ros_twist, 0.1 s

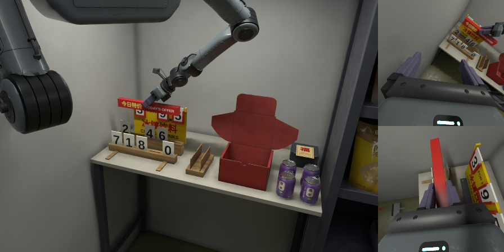R 424 -380 252, 64 37 -68, 50 -87 0, 29. L 293 98 418, 58 -50 -64, -56 -82 13, 94. Base. Camera -708 348 711, 69 -61 -39, -65 -76 4

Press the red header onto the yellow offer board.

right_twist: {linear: {x: 0.124, y: -0.164, z: 0.032}, angular: {x: 0.05, y: -0.05, z: 0.02}}
right_gripper: {position: 0.000}
left_twist: {linear: {x: 0.000, y: 0.000, z: 0.000}, angular: {x: 0.00, y: 0.00, z: 0.00}}
left_gripper: {position: 0.094}
cmd_vel: {linear: {x: 0.000, y: 0.000}, angular: {z: 0.00}}
